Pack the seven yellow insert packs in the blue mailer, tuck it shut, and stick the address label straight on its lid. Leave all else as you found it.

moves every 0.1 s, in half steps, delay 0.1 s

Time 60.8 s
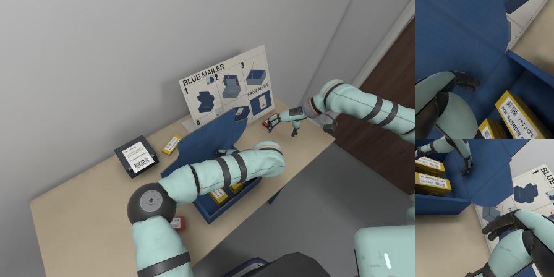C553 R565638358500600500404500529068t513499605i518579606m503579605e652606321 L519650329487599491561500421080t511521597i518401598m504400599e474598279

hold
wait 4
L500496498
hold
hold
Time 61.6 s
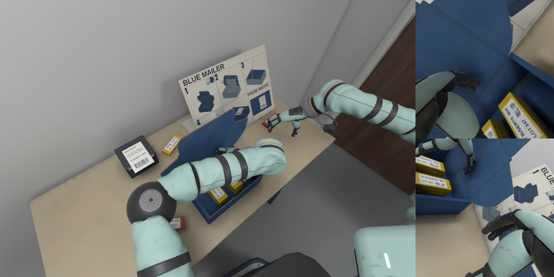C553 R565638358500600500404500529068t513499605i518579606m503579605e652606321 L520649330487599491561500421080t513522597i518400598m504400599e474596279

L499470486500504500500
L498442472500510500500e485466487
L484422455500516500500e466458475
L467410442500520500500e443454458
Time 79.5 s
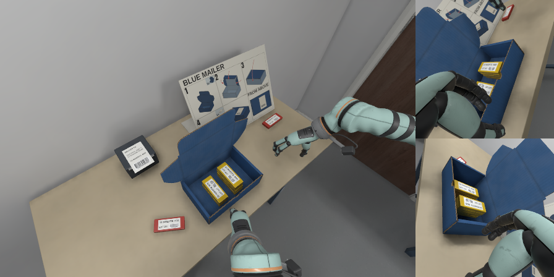C553 R566637336500600499401500511068t513499605i518579606m503579605e659607317 L519637278501600501512501401031t513483605i518438605m504439605e465613210

R438428497487532513500t500511500i500489500m500488500 L417486515512478471500
R424412498485540515500t500511500i500489500m500488500 L397484518517472465500
R417406496485544517500t500510500i500494500m500495500 L389484519519470462500
R417404496483544517500t500503500i500495500m500495500 L387482521519468460500e494544446
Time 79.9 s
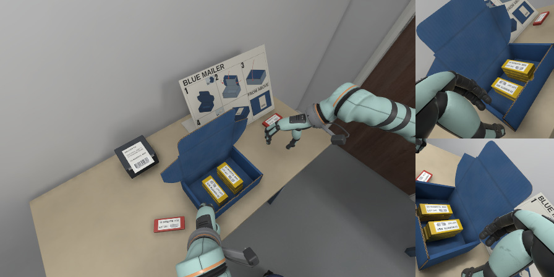C553 R551621336488599490407493537042t513511605i518566606m503565605e649603320 L501634283523596513531505405031t513483605i518438605m504439605e461619197

R419402496483544519500t500503500i500496500 L390482525519468460500
R420404498483546519500t500500499i500498500m500499500 L394486528519468462500
R416412505483544519500t500507499i500495499m500498500 L399492542517470465500
R409426515485542517500t500501500i500498500m501500500 L406500558516472469500
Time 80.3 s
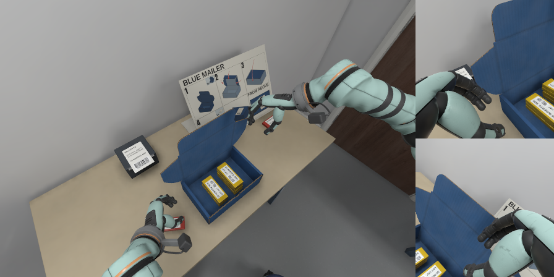C553 R532600336471594483426489567035t513515604i518562606m503563605e632594322 L477631290545583533554504416032t513483605i518438605m504439605e460627188

R405462538489534513500t500506499i500495499m500498499 L421506570514476475500
R410498551495524510500t500499500i500502500m500500501 L444508575511482481500
R441526541499514508500i500502500m500500501 L481504566507488489500
R476540522 L516500549
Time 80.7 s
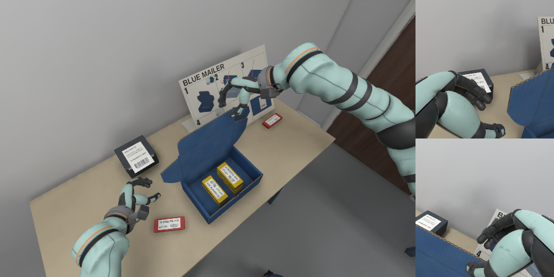C553 R511595344460590483443490582029t513519604i518560605m503562605e611589320 L461632305554570547566499425032t513483605i518438605m504439605e463631197

R497526508 L524496524
Rm500500499
R504498496
R502498498500502500500
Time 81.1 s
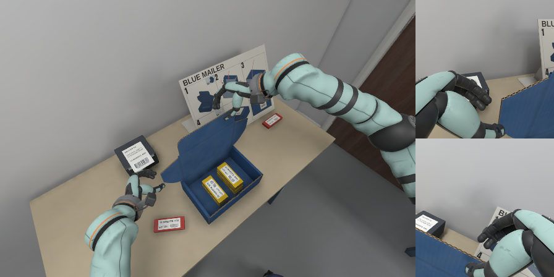C553 R510600346459590484445489582032t513517604i518561605m504562605e609592320 L464632310553570548567500426032t513483605i518438605m504439605e465631203

L500498500
hold
R502498498
hold
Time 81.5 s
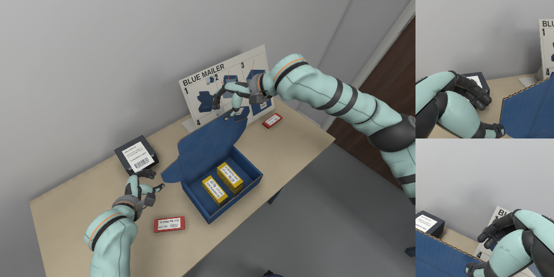C553 R510600346459590484445489583032t513517604i518561605m504562605e609592320 L464632310553570548567500426032t513483605i518438605m504439605e465631203

R504496496 L504494498
L506494500
hold
hold
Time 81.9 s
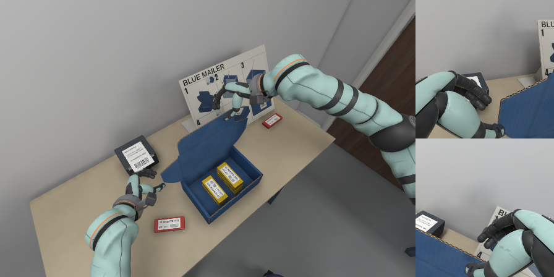C553 R510600346459590484445489583032t513517604i518561605m504562605e609592320 L464632310553570548567500426032t513483605i518438605m504439605e465631203

hold
R504504498t500504500i500495500m500496500
R504510498
R504514498t500504500i500495500m500496500
R504514500t500503500i500495500m500496500
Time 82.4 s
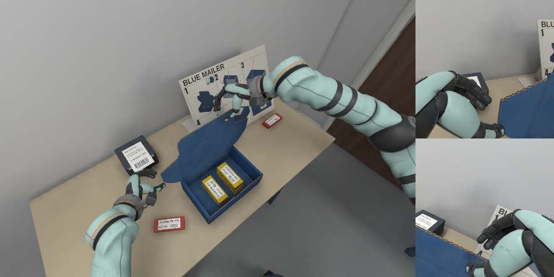C553 R510601346459590484445489583027t513520604i518558605m504559605e610593320 L464632310553570548567500426032t513483605i518438605m504439605e465631203

R504514500t500503500i500495500m500496500
R502512500t500503500i500495500m500496500
R502506498498498502500t500503500i500495500m500496500
Rt500503500i500495500m500496500
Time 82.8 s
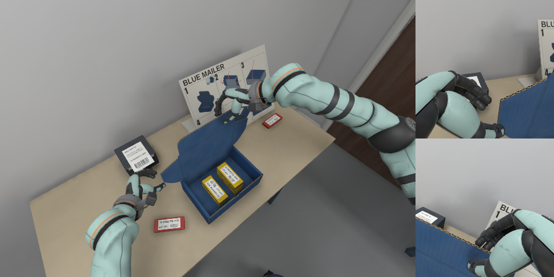C553 R510605346459590485445489583018t513523604i518552605m504555605e610595321 L464632310553570548567500426032t513483605i518438605m504439605e465631203

R504496498500500500500t500503500i500495500m500496500
R504496498502500500500t500504500i500495500m500496500
R507498491509500507500t500504500i500494500m500496500
R513500485517500515500t500504500i500495500m500496500
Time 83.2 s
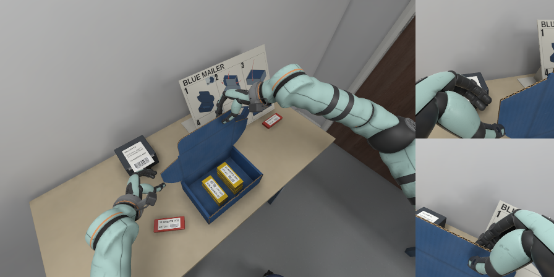C553 R510605346458589484445489583010t513526604i518547606m504550605e611595321 L464632310553570548567500426032t513483605i518438605m504439605e465631203

R520502476526500520500t500504500m500495500
R524502472532500524500t500504500m500495500
R522504474534500527500t500501500i500497499m500497500
R518508477536500529500t501510496i499489496m500498498
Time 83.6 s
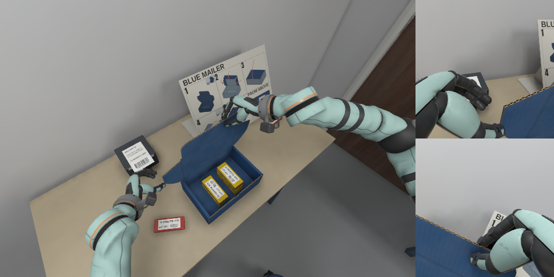C553 R513606342446584501448466578002t513530604i518544606m504545605e621600323 L464632310553570548567500426032t513483605i518438605m504439605e465631203

R516514479536500529500t502522490i497482491m500495496 L502498498
R515516481536500527500t503530485i496477488m500493495
R513518483536500527500
R511522485536500529500i496477488e515580493
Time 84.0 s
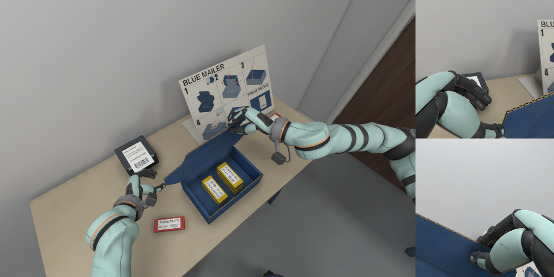C553 R517607338429567522459435565000t514532604i519542606m503542603e629611324 L464632310553570548567500426032t513483605i518438605m504439605e465631203

R509526487536500529500i496476487e511582489
R505526492532500526500
R504522496526500520500
R502516498519500515500
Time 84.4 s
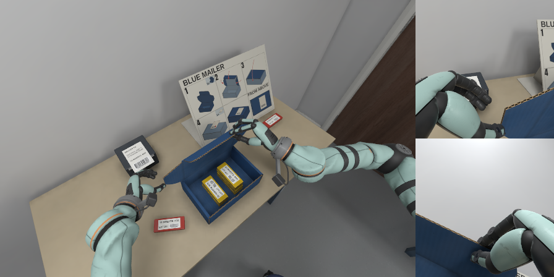C553 R519610335417543536475414544000t513533604i518542606m503543604e633627322 L464632310553570548567500426032t513483605i518438605m504439605e465631203

R502512498513502511500
R502510500509502507500
R500508502506500504500
R498504502
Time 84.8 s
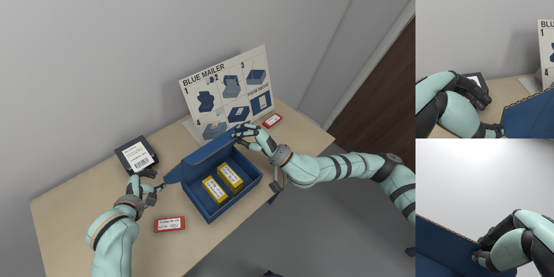C553 R519612334414532540482408535000t513533604i518542606m503543604e633635320 L464632310553570548567500426032t513483605i518438605m504439605e465631203

hold
hold
R500514498502502502500t501514494i498488495m501496498 Lt500499500i500501500
R504528496504502506500t499500500i500499500m500499500 Lt500494499i500502500m500501500
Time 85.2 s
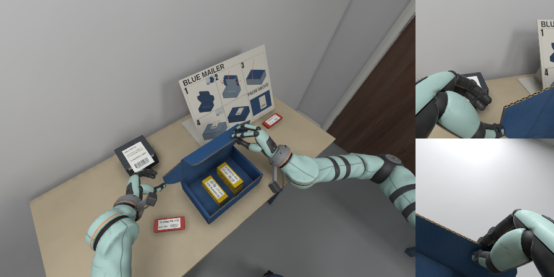C553 R519613334414530541483407533000t513533604i518542606m503543604e633636320 L464632310553570548567500426032t513483605i518438605m504439605e465631203

R504538494506500506500t500499500i501501500m500501500 Lt500497500i500501500m500502500
R502546496508500505500t501498500i502501500m500501499e503538482 Lt500497499m500501500
R500552500506500506500t501498500i501501500m500501499e501540482 Lt501492498i500505499m500503499
R496552504504500504500t501497500i500502500m500500499e496540480 Lt500501500i500499500m500499500
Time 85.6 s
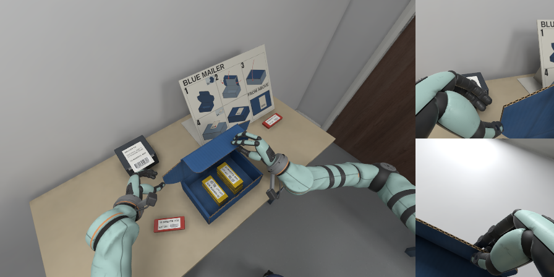C553 R521620332412523542488405527003t513531604i518545606m502548605e634643316 L464632310553570548567500426026t513479604i518440605m504440605e465631203

R494550506t500491500i500512499m500505499e495534482 Lt500496500i500503500m500502500
R496540506t501487500i500517499m501508499e497522486 Lt500491498i500505499m500503499
R517516491t501487500i500512499m501506498e513510493 Lt501488497i500508499m500505499
R542490477496502498500t500495500i500505500m502502498e534494499 Lt500506501i500499501m500500501
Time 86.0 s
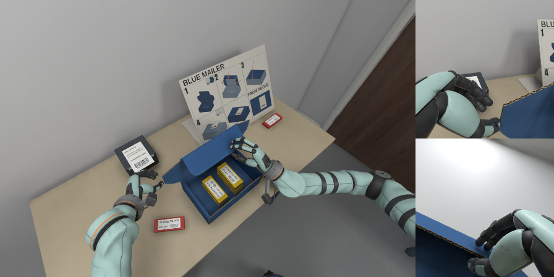C553 R520629333412521542489404525026t513520604i518557605m502561606e635650313 L464632310553570548567500426015t513472603i518444604m504443604e465631203

R559478489479510492500t500501500e546478504
R567478509461516483500m501497499e547460510 Li500495501
R560490527450518478500t500503500m501496500e539450515
R549498542448520476500m500496500e525444518 Lm500499500
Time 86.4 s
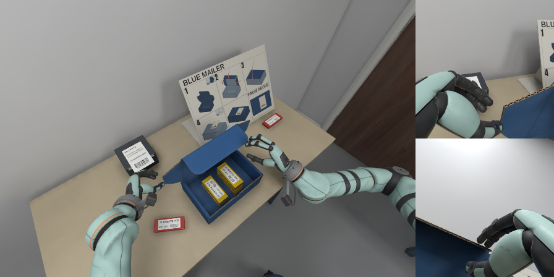C553 R533626332418537543484412545029t513519604i518559605m504562604e644645314 L464632310553570548567500426024t513479604i518442605m504442605e465631203

R544500549448520474500m500497501e518438519
R544498549446520472500e514434519
R546498549446520472500m499499501e509432517
R544498551446518474500e507434513
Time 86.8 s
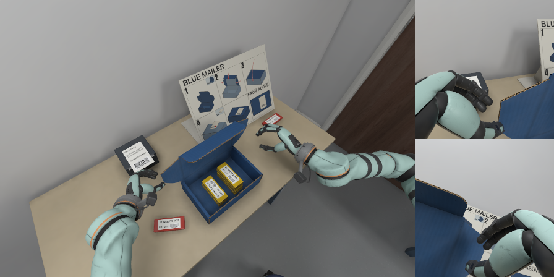C553 R544627343434567532479442578026t513520604i518559605m504559605e650632317 L464632310553570548567500426026t513480604i518441605m504441605e465631203

R537500557444510478500
R525504562445498484500
R501508566450478498500
R479510568459462511500
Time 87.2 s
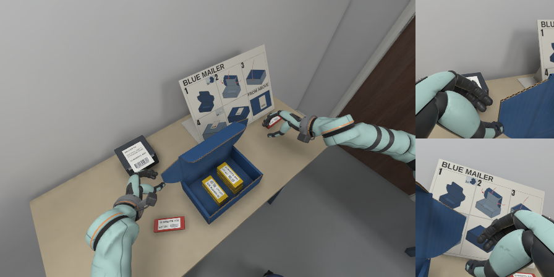C553 R550629355445584502475481595026t513520604i518559605m503558605e652619319 L464632310553570548567500426026t513480604i518441605m504441605e465631203

R469512565465456519500
R464512557472458522500
R456508530481470518500
R452504502491486509500
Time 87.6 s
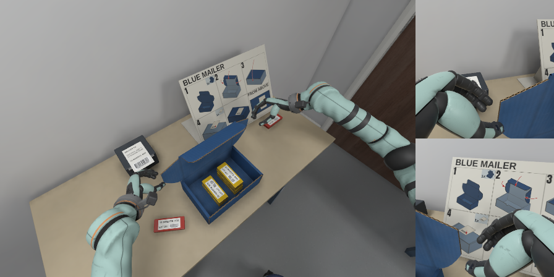C553 R543632368440571464447499585026t513520604i518559605m503558605e641623322 L464632311553570548567500426026t513480604i518441605m504441605e465631203

R467500493498496502500
R489498493
hold
hold
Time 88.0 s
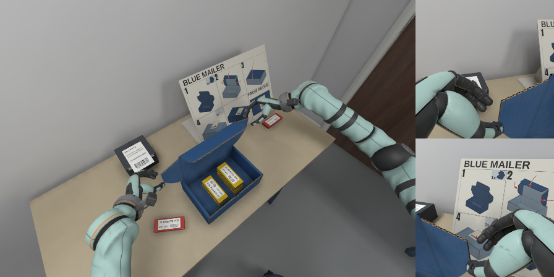C553 R538632367440570460444500583026t513520604i518559605m503558605e633624322 L464632310553570548567500426026t513480604i518441605m504441605e465631203

hold
hold
R498498498 L500498498
L498498498
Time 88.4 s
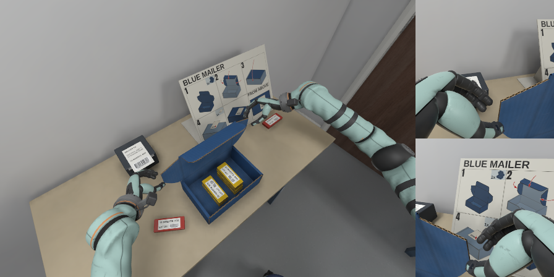C553 R538632368440570460444500583026t513520604i518559605m503558605e633625322 L464632310553570548567500426026t513480604i518441605m504441605e465631203

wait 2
R502496498
hold
R498496494t499504500i500495500m500494500 L506496500t500495500i500505500m500505500
R491496491 L510496503
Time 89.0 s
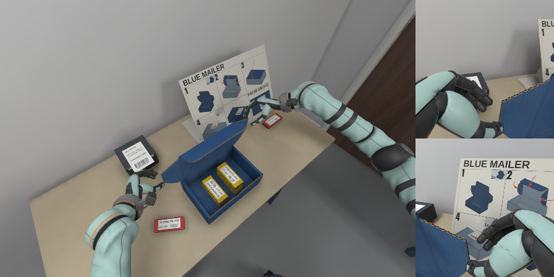C553 R537632368440570460444500583026t513520604i518559605m503558606e633625322 L464632311553570548567500426026t513480604i518441605m504441605e465631203

R487496487i500494500m500494500 L515498507500502498500t500495500i500505500m500505500
R487496485t500504501i500494500m500494500 L517498509t500496500i500505500m500506500
R487498487i500494500m500494500 L517496509t500496500i500505500m500505500
R487496487t500504500i500494500m500494500 L517496509t500496500i500505500m500506500
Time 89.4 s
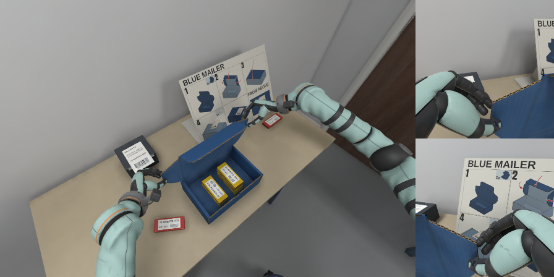C553 R534632365440570460444500583014t513525605i518552606m503551606e632625322 L467632313554569548567500425013t513474604i518448605m504448606e466631205

R489496489t500506500i500494500m500494500 L513496507t500496500i500505500m500506500
R495498492t500507500i500494500m500494500 L506496502t499496500i500505500m500506500
R502498494500506500500t500506500i500494500 L506496496500494500500t499496500i500506500m500506500
R507496489500516500500m500498499 L507498489500482500500t500495500i500505500
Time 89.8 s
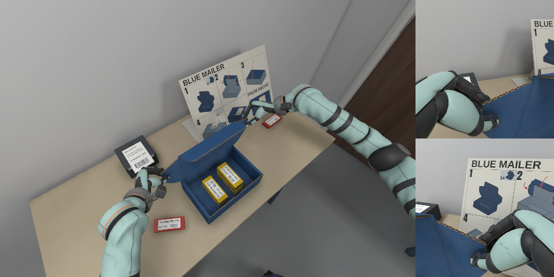C553 R532632364440570460445500583002t513530605i518545606m503544606e631625323 L469632314554569548567500426003t513470605i518454606m504455606e467631207

R511496483500528500500t501513495i499491496m501495497 L513498485500470500500t500499499i500502499m500502499
R512498477500540500500t503524488i498486492m501491494e530498498 L519498482500460500500t502488495i499508496m500505496
R510498473500546500500t505532482i498482489m501487492 L523498482500454500500t503476489i498515492m501509494e506512504
R508496469500548500500 L525498484500452500500t505469484i498517490m501512493
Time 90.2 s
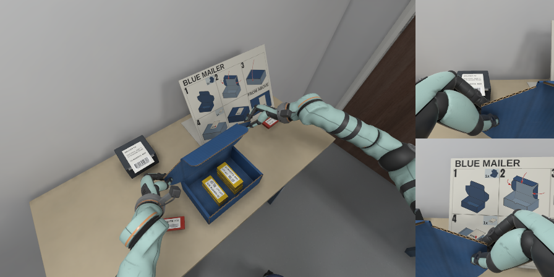C553 R534633361432570476467500594000t511532604i518541605m503544606e638624322 L471632312540569560583500445000t512469604i518459605m503456606e465631204

R506496469500550500500i498482490m501485492 L527496488500450500500i498516490
R501496468500550502500t507529484 L531496490500450500500i497517490m500514492
R497494468500544502500i498481490m500484491 L530496494500456500500m501515492
R496494472500536500500 L526496496500464500500
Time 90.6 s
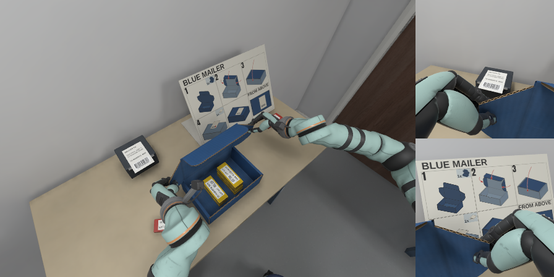C553 R536633356428569503504500600000t511534603i517542605m504545606e639623322 L475632309515569571598500480000t511466603i518458605m504455606e468634208

R494496480500528500500 L522494498500472500500
R497496484500520500500 L516494499500480500500
R497496488500512498500 L512496497500488500500e518512523
L508496497e511510513
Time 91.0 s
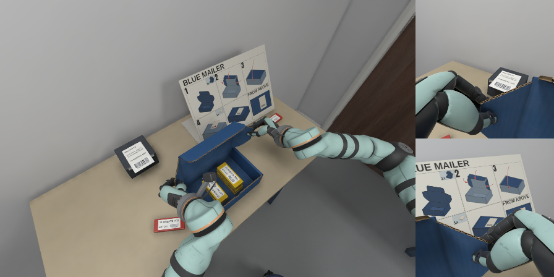C553 R535632354430569517523499597000t512534604i518542605m503544606e633624322 L478632309501569573600500499000t512466604i518457605m505456606e473636216

hold
hold
R497496482502498500500t503515494i499489495m500492496 L516496497498502504500t503485494i498510496m500507497e515514511
R496496468506498498500t500499500i500499500m500499500 L530498496499502508500t499500500i500501500m500501500e527528518
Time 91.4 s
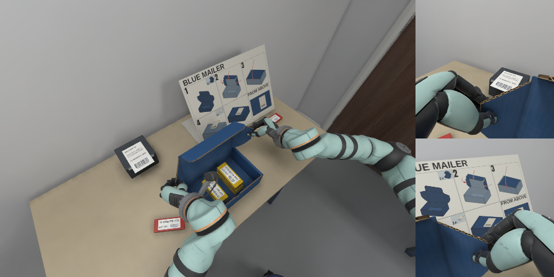C553 R535632353430569518525499597000t512534604i518542605m503544606e631624323 L479632309500569572600500500000t512466604i518457605m505456605e475637217

R493498462510492497500i499501500m500501500 L538498497499508510500t500501500i501500500m500499500e527530514
R489498463514484497500t499499499i498501499m500503500 L538498499499516514500t499502500i501500499m500498500e518524505
R487498467516478495500t499499499i499503500m500504500 L534500501499522516500i500500499m500497500
R488500469516474495500t499499499i500502499m500504500 L530500504501526516500t499502500i500500499m500496500
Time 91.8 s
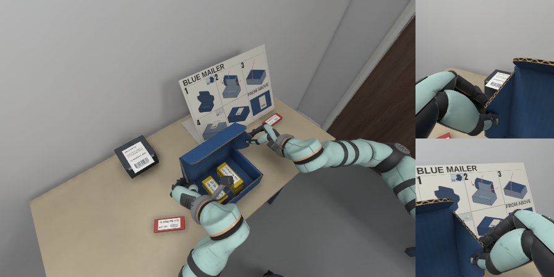C553 R533632346430569519517490598003t513529604i518545606m503545605e631625322 L486632309499569572599510492003t513470604i518452606m505455606e480643219

R486500471516472495500t499494499i500510498m501510500 L529500506501528516500t499508500i500494499m500490500
R486500475516472497500t498488500i500514496m501512500 L529500508499528516500t498514499i500488498m500486500
R486502479514476497500t498481499i499518494m500513499 L525500508499526514500t498520498i500483496m499487499
R489500483512480497500t499483500i499520495m500516500 L521500506501520512500t499518499i499481496m499484500
